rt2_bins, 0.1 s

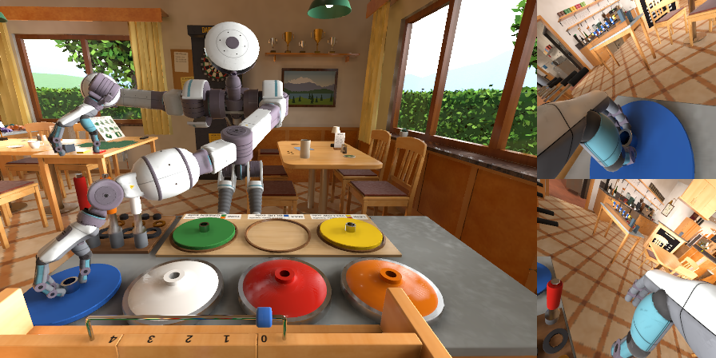R 490 -544 325, 0 0 -100, 58 -82 0, 84, tips 21 6 153, 30 110 154, 6 110 154. L 871 -365 40, 0 1 -100, -76 65 1, 31, tips 22 -32 153, 30 -83 154, 6 -82 153. Base. Camera 1447 151 505, -96 2 -29, 1 100 1

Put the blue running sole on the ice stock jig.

0 128 128 128 128 128 128 76 128 128 128 128 128 128 128 128 128 128 128 130 128 128 126 224 128 128 128 128 128 128 128 128 128 128 128 128
